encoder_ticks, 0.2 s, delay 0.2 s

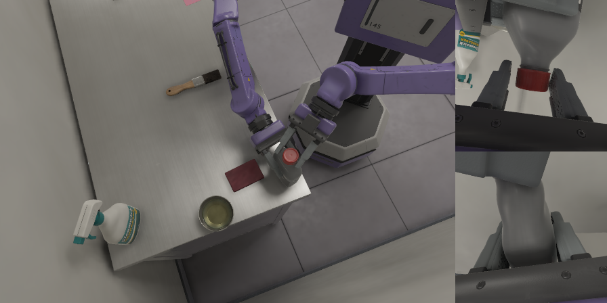R joints 105 59 58 101 41 -22 60, 617 -135 83, 56 82 -16, 83 -56 0, 51. L joints 120 -1 70 82 -101 -67 105, 613 -142 167, 84 -21 -51, 25 97 0, 50. Torso joints 686. Camera 860 -130 927, -25 -20 -95, -41 91 -8
3241,2718,2711,3198,2514,1797,2735,51,3408,2035,2848,2984,900,1282,3247,50,686

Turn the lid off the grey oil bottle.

3249,2715,2700,3196,2509,1799,2743,41,3332,2210,2886,3012,1038,1697,2534,50,686
